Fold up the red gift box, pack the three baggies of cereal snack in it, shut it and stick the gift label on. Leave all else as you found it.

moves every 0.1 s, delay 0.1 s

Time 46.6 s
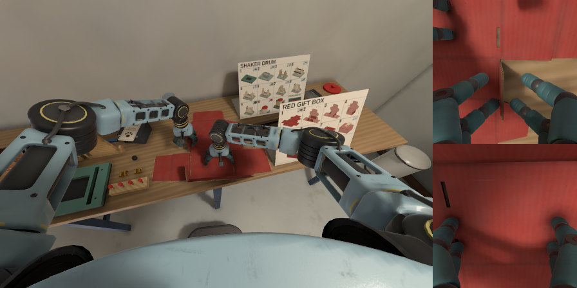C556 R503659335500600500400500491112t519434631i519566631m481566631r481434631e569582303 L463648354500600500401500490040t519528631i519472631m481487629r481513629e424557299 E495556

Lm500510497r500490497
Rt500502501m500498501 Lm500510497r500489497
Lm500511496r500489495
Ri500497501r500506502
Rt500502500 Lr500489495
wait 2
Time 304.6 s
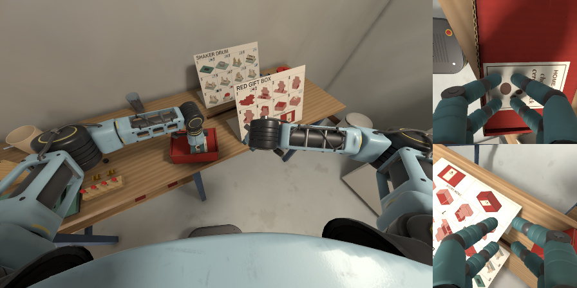C556 R538612336518580557438554443016t518484631i519516631m481516631r481484631e603569292 L479638341499599511487489599010t519515631i519488630m481489630r481514631e417570294 E495556

Li500495503m500494503
Li500494503m500493503
Li500493503
Lm500492503
L499506500i500492504m500491504
L499504500
L499499499i500492504m500491504
L499491499i500492503m500491503
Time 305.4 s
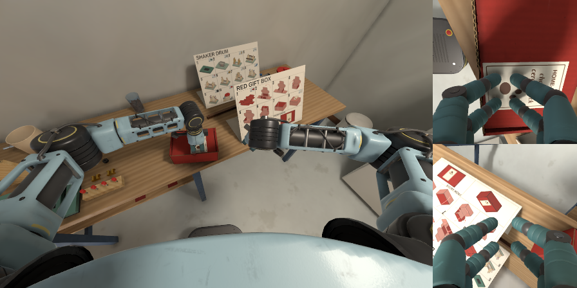C556 R538612335518580557438554443016t518484631i519516631m481516631r481484631e603569292 L479638341499599511487489599010t519514631i519487631m481488631r481514631e417570294 E495556

L498480498i500492503m500491503
L493463495500498499500
L485452492500496499500i500502499m500503499
L468456487498491499500i500505497m500506497
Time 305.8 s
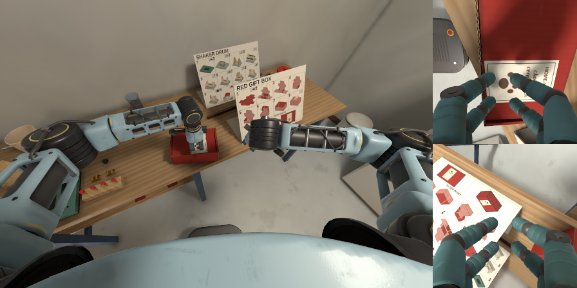C556 R538612335518580557438554443016t518484631i519516631m481516631r481484631e603569291 L478631340499599511486489598017t519514631i519480634m481479634r481514631e415568293 E495556

L455466483497487499500
L460480485497489499500i500503498
L475490490498493500500
Li500501500m500501500
